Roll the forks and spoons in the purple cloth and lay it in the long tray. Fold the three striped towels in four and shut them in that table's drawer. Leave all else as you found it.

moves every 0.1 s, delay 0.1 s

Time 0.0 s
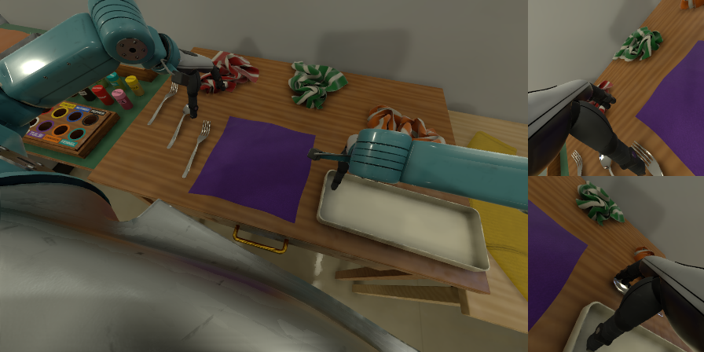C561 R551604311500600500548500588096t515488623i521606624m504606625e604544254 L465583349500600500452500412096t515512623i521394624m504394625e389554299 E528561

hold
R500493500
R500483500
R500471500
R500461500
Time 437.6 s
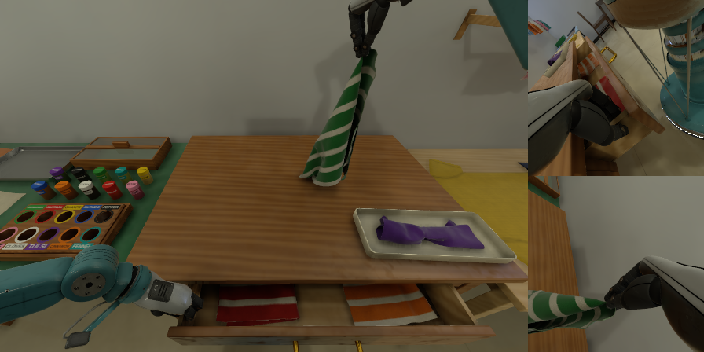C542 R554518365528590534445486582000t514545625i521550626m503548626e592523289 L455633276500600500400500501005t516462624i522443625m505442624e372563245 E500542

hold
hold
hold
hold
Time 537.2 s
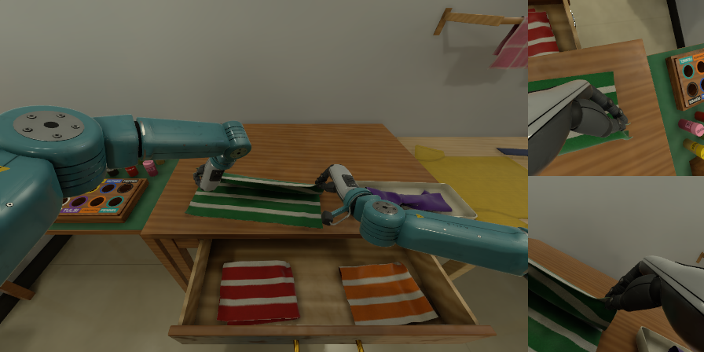C542 R543600348474577558509443581000t515543625i521551626m506548626e617564267 L450599359441541569507417555000t515453624i523447626m503456624e435536298 E500542

R498512484503502499500 L497511484498501500500
R497513483503501499500e499508495 L497511484
R497513483503501499500 L498511484498500500500
R498511483503501499500 L498511484
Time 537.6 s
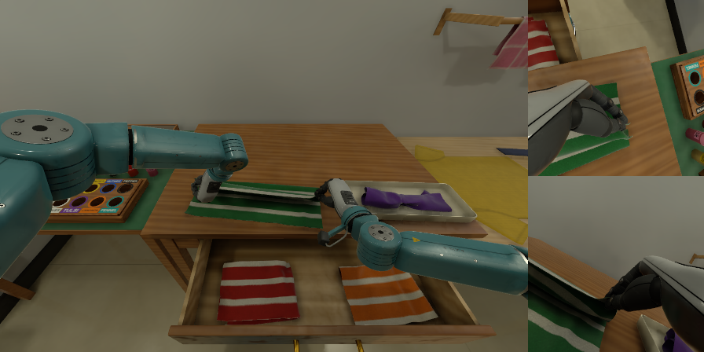C542 R542605341476575562510439578000t515543625i521551626m506548626e617569264 L449604352442543569507418557000t515453624i523447626m503456624e430537298 E500542

R498511483502501499500 L497510484498501501500
R498510483502501499500 L497508484e494499499
R497510482503501499500 L498508483498500500500e495498499
R497509482503500499500 L498508483
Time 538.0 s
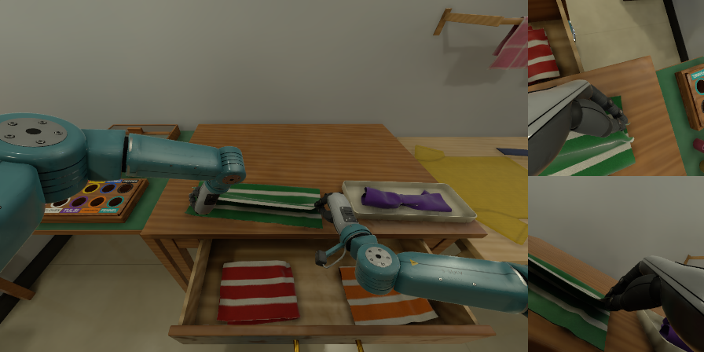C542 R541609334478573565511436576000t515543625i521551626m506548626e617573262 L448608345442544569509419559000t515453624i523447626m503456624e428538297 E500542

R497509482502500499500 L497508483498500500500
R498507485502501499500 L497506485
R499505489 L498504490
R500503494 L499502495499499500500
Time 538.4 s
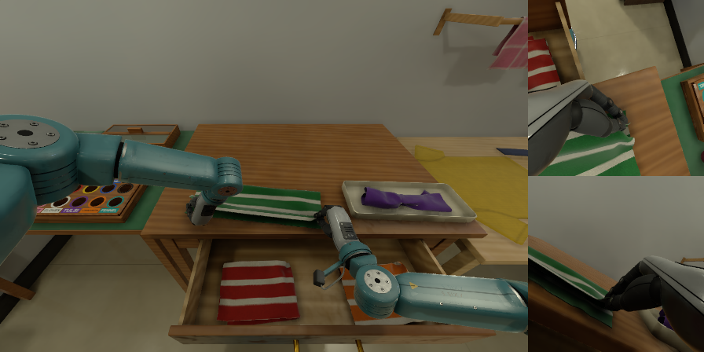C542 R540613327480571567510433574000t515543625i521551626m506548626e616577259 L447611339442545568508421560000t515453624i523447626m503456624e425538297 E500542

hold
hold
R500500500 L500500500
hold
R500497502 L500497502
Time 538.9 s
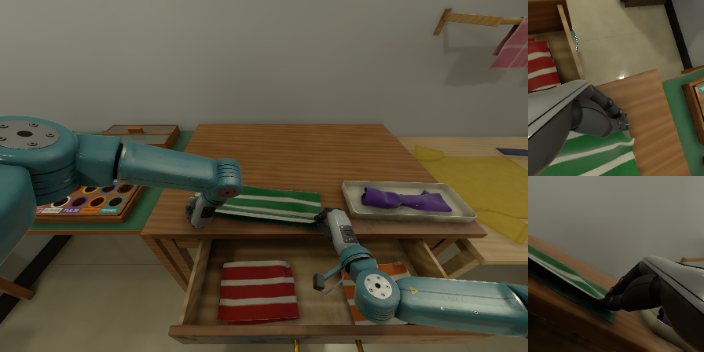C542 R540613326480571567510433574000t515543625i521551626m506548626e616577258 L447612338442546567508421561000t515453624i523447626m503456624e425538296 E500542

R500493504 L500494504
R501488508499500500500e502490507 L501489508501501500500
R502483512498500500500 L502485511
R502481514497500500500 L502484514502500500500
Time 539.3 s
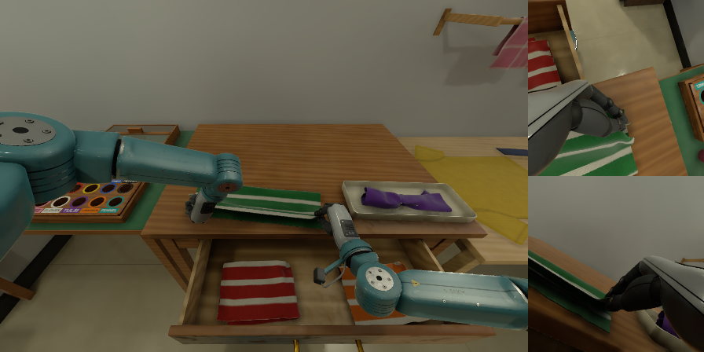C542 R540609328480572567510434574000t515543625i521551626m506548626e617576260 L448608340442545568508421560000t515453624i523447626m503456624e425537297 E500542

R502482515497500501500 L502484515
R503483516497500501500 L502485516502500500500
R503484517497500500500 L502485517
R503484517497500500500 L502486517502500500500
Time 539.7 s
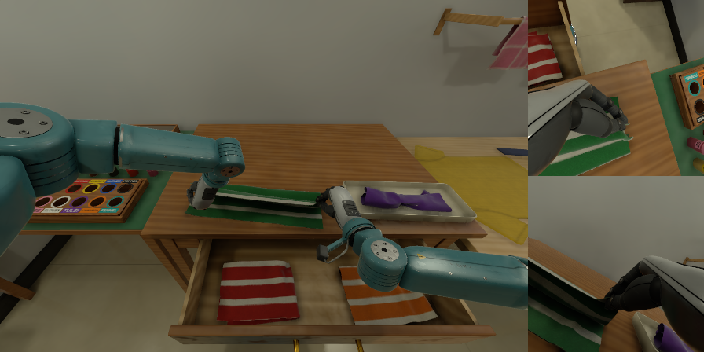C542 R541602335479575563511438578000t515543625i521551626m506549626e618571262 L449602347442544569508419558000t515453624i523447626m503456624e426534297 E500542

R503484518497500501500 L502485518
R503485519497500501500 L502486519502499500500
R503485521497500501500 L503486520502499500500
R503487521497499501500e499487509 L503489520502500500500
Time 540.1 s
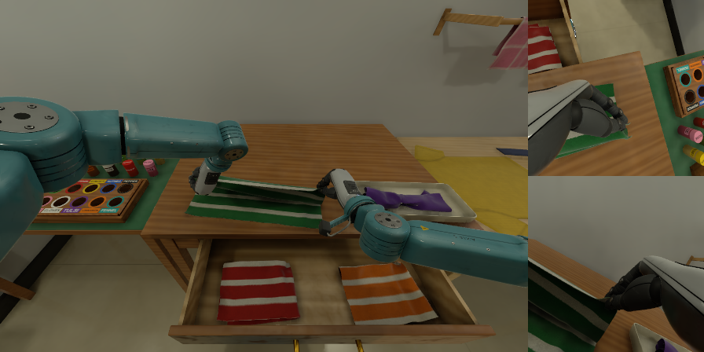C542 R542596343478577559511441580000t515543625i521551626m506549626e618566265 L450596354441542569507418557000t515453624i523447626m503456624e430533297 E500542

R503490521497499501500e498487509 L503491521502500500500
R503494522497500501500 L503494522503500500500
R503496524497500501500 L503498523503500500500
R504499526497499500500 L503501525503499499500
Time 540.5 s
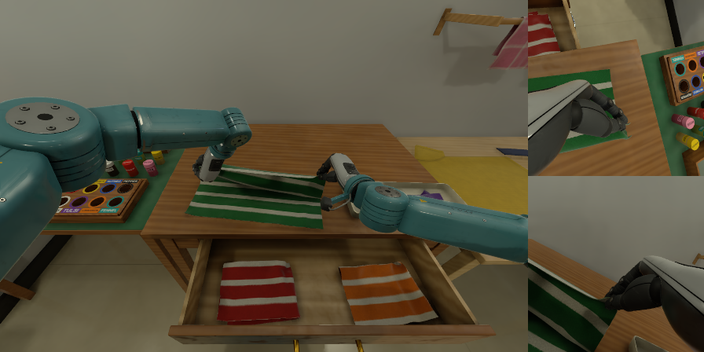C542 R543592352476580556512446583000t515543625i521551626m506549626e617561269 L451592363441540570507416554000t515453624i523447626m503456624e436533298 E500542

R504500528498499500500 L504502528503499499500
R504502526498499500500 L504502525503500500500
R503502521498499501500 L503503519503500500500
R502507512 L502507512
